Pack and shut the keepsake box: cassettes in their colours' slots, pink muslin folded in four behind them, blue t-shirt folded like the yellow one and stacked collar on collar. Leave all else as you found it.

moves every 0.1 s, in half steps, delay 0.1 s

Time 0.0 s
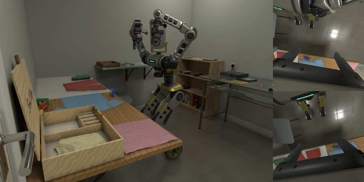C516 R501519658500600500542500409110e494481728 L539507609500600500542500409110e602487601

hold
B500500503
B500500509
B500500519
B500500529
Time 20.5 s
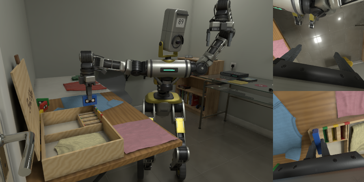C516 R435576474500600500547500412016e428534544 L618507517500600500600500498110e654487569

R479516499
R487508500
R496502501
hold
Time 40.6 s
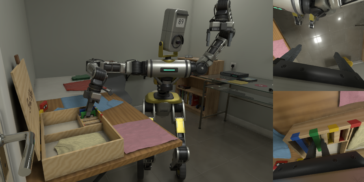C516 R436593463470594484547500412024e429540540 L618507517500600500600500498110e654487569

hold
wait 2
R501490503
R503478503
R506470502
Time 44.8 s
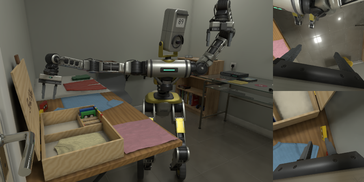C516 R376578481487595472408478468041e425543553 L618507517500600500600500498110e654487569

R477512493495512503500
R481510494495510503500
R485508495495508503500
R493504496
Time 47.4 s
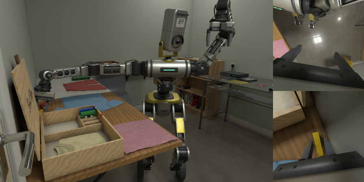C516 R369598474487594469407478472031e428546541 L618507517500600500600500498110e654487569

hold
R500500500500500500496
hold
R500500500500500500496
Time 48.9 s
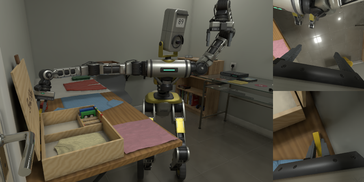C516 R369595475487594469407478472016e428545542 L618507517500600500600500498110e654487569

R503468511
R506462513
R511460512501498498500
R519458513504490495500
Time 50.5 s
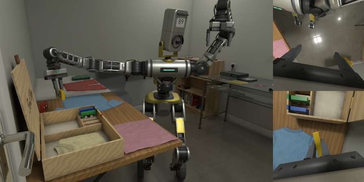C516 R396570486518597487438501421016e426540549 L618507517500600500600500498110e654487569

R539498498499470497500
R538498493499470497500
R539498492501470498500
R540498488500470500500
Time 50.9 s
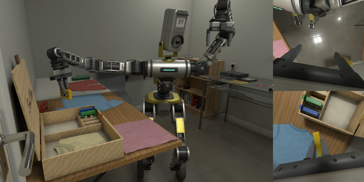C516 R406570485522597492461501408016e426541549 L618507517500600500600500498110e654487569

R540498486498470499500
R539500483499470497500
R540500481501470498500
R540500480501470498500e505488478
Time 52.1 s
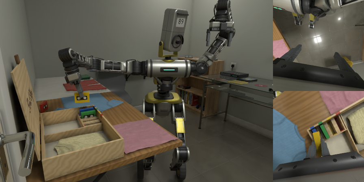C516 R432570468525597507527501404016e432536532 L618507517500600500600500498110e654487569

R545512445500476500500
R537516451498478499500
R528516461498482499500
R518516472500488500500
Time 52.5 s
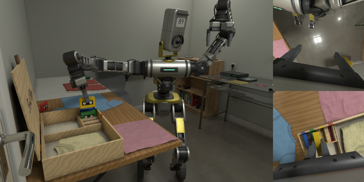C516 R440573457524596511543500410016e439536521 L618507517500600500600500498110e654487569

R510518482500492500500
R506520489500496500500
R502518492
R501510496
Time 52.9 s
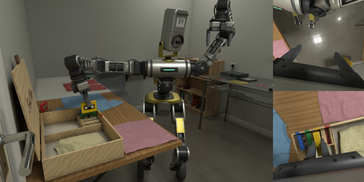C516 R442577454523596512546500411016e441537517 L618507517500600500600500498110e654487569

hold
R500500500
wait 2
R503502503
R505504504
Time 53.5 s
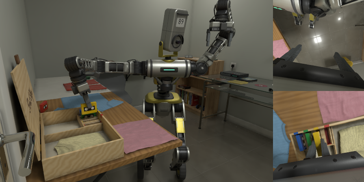C516 R443578455523597512546500411016e441537518 L618507517500600500600500498110e654487569

R503506503
R503508503
R501510503
R500512500
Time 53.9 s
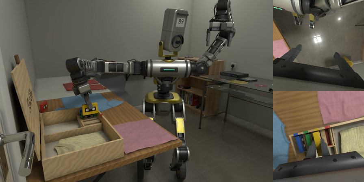C516 R443580455523596512546500411016e440538519 L618507517500600500600500498110e654487569

R500512500
R500512500
R500512500
R500510500
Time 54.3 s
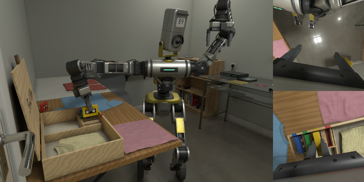C516 R443583455523596512546500411016e440539519 L618507517500600500600500498110e654487569

R500510500e499496502
R500510500
R500510500
R500512500
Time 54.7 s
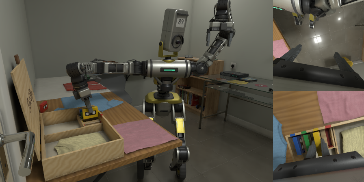C516 R443585455523596512546500411016e439539519 L618507517500600500600500498110e654487569

R500512500
R500510500
R500510500
R500512500
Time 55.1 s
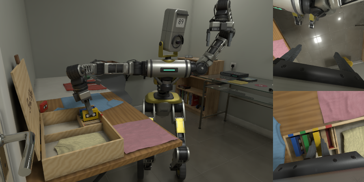C516 R443587455523596512546500411016e439540520 L618507517500600500600500498110e654487569

R500512500
R500510500
R500510500
R500512500
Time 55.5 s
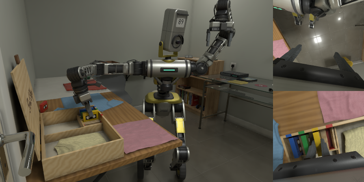C516 R443590455523596512546500411016e439541520 L618507517500600500600500498110e654487569

R500512500
R500510500
R499510502
R499510502
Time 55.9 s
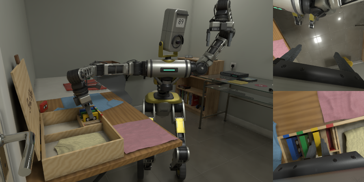C516 R443592455523596512546500411016e439542520 L618507517500600500600500498110e654487569

R500508500
hold
hold
R500500500
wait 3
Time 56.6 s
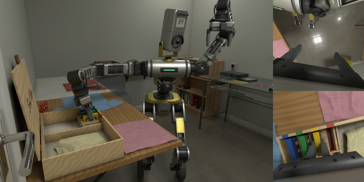C516 R443593455523597512546500411016e439543520 L618507517500600500600500498110e654487569

R500500500500500500510
R500500500500500500508
hold
hold
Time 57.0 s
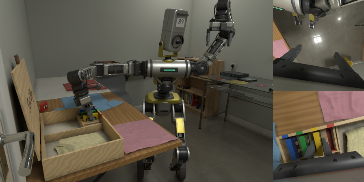C516 R443593455523597512546500411024e439543520 L618507517500600500600500498110e654487569

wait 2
R498494499
R498484499
R499474497
R499466497
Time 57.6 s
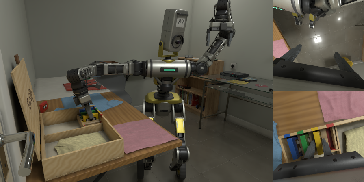C516 R443589455523596512546500411024e439541520 L618507517500600500600500498110e654487569

R496464499499502502500
R493466502499506502500
R484468510499514504500
R474468523499522504503
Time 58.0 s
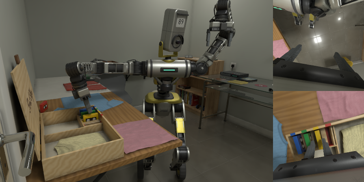C516 R440581456522597510539501408024e438539521 L618507517500600500600500498110e654487569

R460466538498526506500
R448468548498528506504
R444474555498530506500
R444482555498530508500
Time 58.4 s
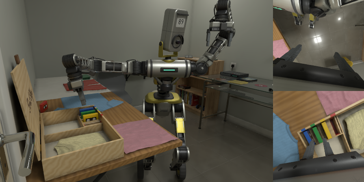C516 R430575466519598504520500402029e432538533 L618507517500600500600500498110e654487569

R449490546498530506500
R455496540498528506500
R459498535500528506500
R460498531499530504503
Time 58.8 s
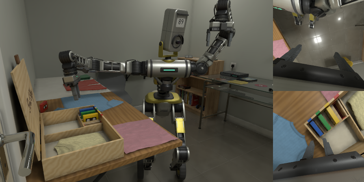C516 R420574475515599499498499400029e428540543 L618507517500600500600500498110e654487569

R461498529499530504500
R460498531499530504500
R463498530499530504500
R463500528500530506500
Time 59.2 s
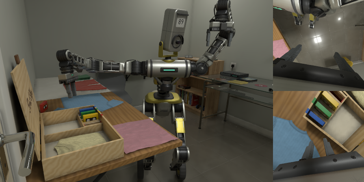C516 R410573483511599494472498404032e426541550 L618507517500600500600500498110e654487569

R464500526500530506500
R464498526499530504503
R462498525499530504500
R462500525498530506504
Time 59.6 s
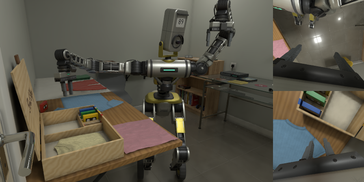C516 R403573488506599492453496412035e425543555 L618507517500600500600500498110e654487569

R462500525498530506500
R462498525499530504500
R462498527499530504500
R462500525498530506500
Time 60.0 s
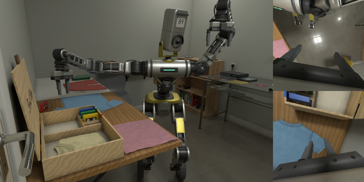C516 R395573494501599490434493425036e425544559 L618507517500600500600500498110e654487569

R460500525498530506500
R458500526499530504503
R457500528499530504500
R455500527498530506500
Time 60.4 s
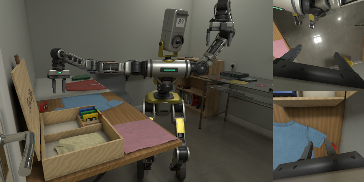C516 R384573500494599489417489445039e425545562 L618507517500600500600500498110e654487569

R453500527498530506500
R453502529498530506500
R449508527496528505500
R448514525496528507500
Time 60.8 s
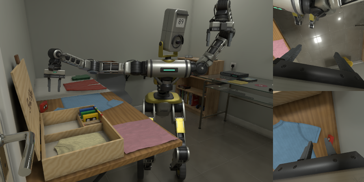C516 R373574506488599488407485466039e425545563 L618507517500600500600500498110e654487569

R448518523496526507500
R451520522496524505503
R456520519496520505500
R461518515496518505500
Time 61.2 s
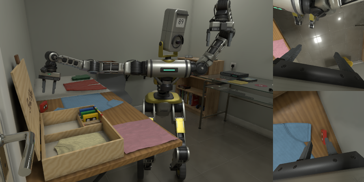C516 R364578511483598488404480481042e425545563 L618507517500600500600500498110e654487569

R468516515497516503500
R473514512497512503500
R479510508497510503500
R484506505499508502500
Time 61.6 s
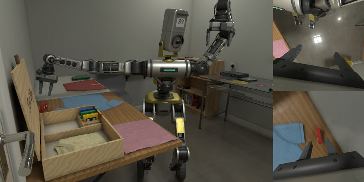C516 R358581513479597488403478492042e425545563 L618507517500600500600500498110e654487569

R491504503
hold
hold
hold
R501506498
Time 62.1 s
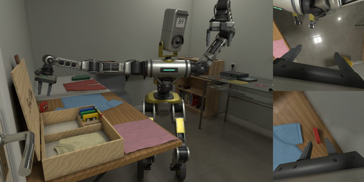C516 R356581514479597488403478493042e425545562 L618507517500600500600500498110e654487569

R499514497498500499497
R499522497
R499528497
R497528495
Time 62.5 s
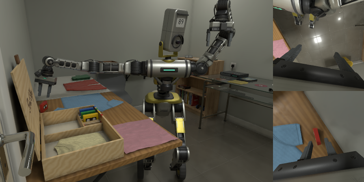C516 R356586513479597488403478493039e425545562 L618507517500600500600500498110e654487569

R497528497501500498500
R495530496
R495530496500500500496
R495528496
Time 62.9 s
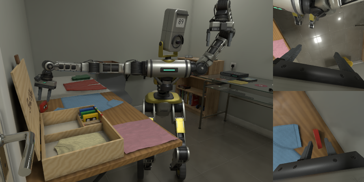C516 R355592512479597488403479493039e425546561 L618507517500600500600500498110e654487569

R495528496
R495522496
R496514499
R498508499
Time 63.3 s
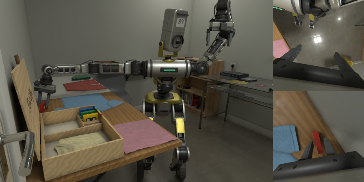C516 R354597512479597488403479493035e425546559 L618507517500600500600500498110e654487569

hold
hold
hold
R500500500498500499496
hold
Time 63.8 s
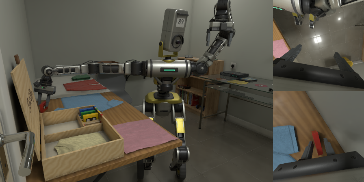C516 R354598511480597488403479493031e425546559 L618507517500600500600500498110e654487569

R500500500500500500496
hold
R500500500500500500496
hold
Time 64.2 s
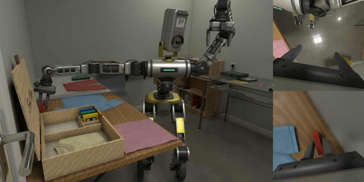C516 R354598512480597488403479493023e425546559 L618507517500600500600500498110e654487569

R500500500500500500496
hold
R500500500500500500496
hold
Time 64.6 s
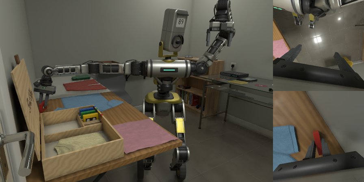C516 R354598512480597487403479493017e425546559 L618507517500600500600500498110e654487569

R500500500500500500496
hold
R500500500500500500496
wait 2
R502490501
R503482503
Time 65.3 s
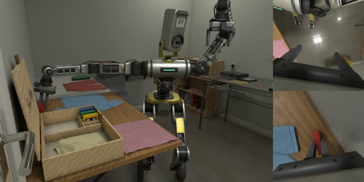C516 R354597512480597487403479493016e425546559 L618507517500600500600500498110e654487569

R503474503
R506468502
R509464505
R511462506
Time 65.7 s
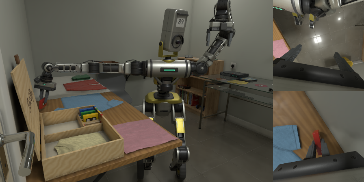C516 R355590512480597487403479493016e425546561 L618507517500600500600500498110e654487569

R513462504501494496500
R521464501502486492500
R530464493503480490500
R538462487504476489500
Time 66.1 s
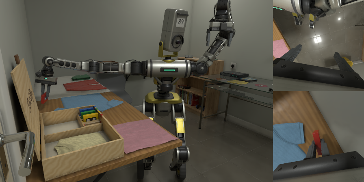C516 R361581512487598487403484481016e425545561 L618507517500600500600500498110e654487569

R546462481506474489500
R555464474506472489500
R558468471504472487500
R557474468504474487500
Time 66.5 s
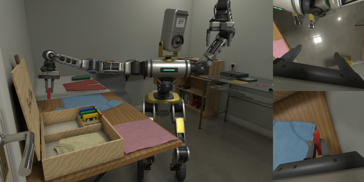C516 R373573506498599489408494461016e425543558 L618507517500600500600500498110e654487569

R557482468504474489500
R554488471504472489500
R549492474502472492500
R544496474501470498500
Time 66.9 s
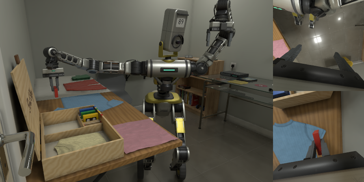C516 R383571501506599492417500445016e425542555 L618507517500600500600500498110e654487569

R544498474500470500500
R544500474501472498500
R544500474501470498500
R544498476498470499500
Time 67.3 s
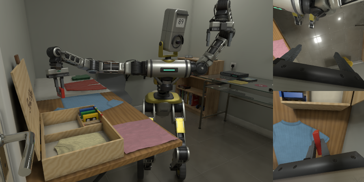C516 R394570494508600494434501425016e425543554 L618507517500600500600500498110e654487569

R542498476498470499500
R542498474500470500500
R543498472500470500500
R543498472500470500500
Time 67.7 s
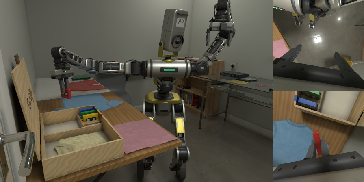C516 R403570489509600495451500413016e425543553 L618507517500600500600500498110e654487569

R542498474500472500500
R541498471500472500500e506490483
R542498469501470498500
R542498469501470498500
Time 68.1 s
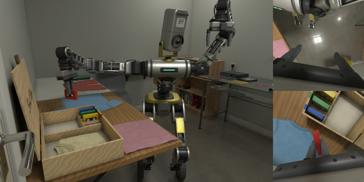C516 R413569482510599498474501403016e426541548 L618507517500600500600500498110e654487569

R542500469500470500500
R542500468498470499500
R543500464498470499500
R542500461500472500500
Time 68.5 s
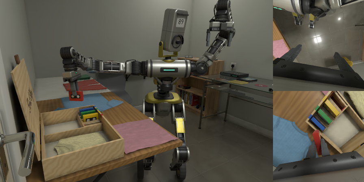C516 R423570474510599500497500400016e428540542 L618507517500600500600500498110e654487569

R540500461500472500500
R540500461500470500500
R543500457500470500500
R545500452500472500500
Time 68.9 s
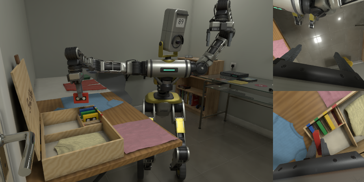C516 R431570466510599502517500401016e431539533 L618507517500600500600500498110e654487569

R547504446500474500500
R547508442500476500500
R544512443498480499500
R538512449498482499500
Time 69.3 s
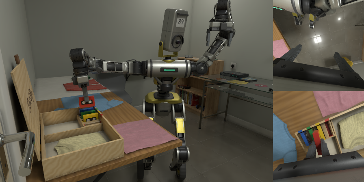C516 R441571454510599504535500406016e439538521 L618507517500600500600500498110e654487569

R528512461499484502500
R521514469499486502500
R514516477498490499500
R509516484500494500500
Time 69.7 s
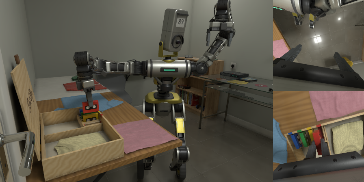C516 R446574447509599504545500411016e444538514 L618507517500600500600500498110e654487569

R506518489500496500500
R504518493
hold
R500502500
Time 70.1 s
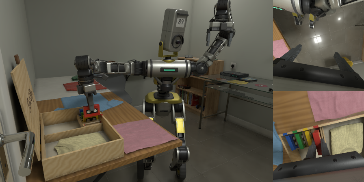C516 R447578445509599505547500411016e445539513 L618507517500600500600500498110e654487569

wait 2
R500502500
R504504501
R503506503
R501508503
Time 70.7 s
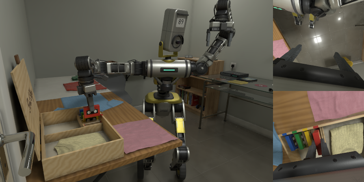C516 R447578445509600505547500412016e444540513 L618507517500600500600500498110e654487569

R500510500
R501512498
R500512500
R500512500e497496501
